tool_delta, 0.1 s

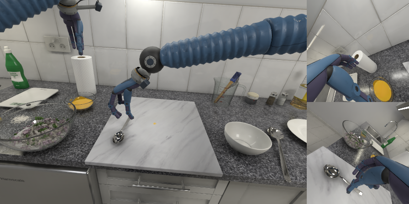R -92 321 476, 2 100 -9, -98 4 18, 36, tips 14 16 145, 24 67 143, 6 67 143, -9 31 70. L -304 116 650, 0 100 0, 41 0 -91, 116, tips 15 27 139, 23 -111 142, 6 -111 142, -10 -112 137. Camera 400, 3 48 88, 100 -6 0

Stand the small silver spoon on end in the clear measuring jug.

R500504521500503498501t500499500i500500500m500500500r500500500 L500500500500500500500
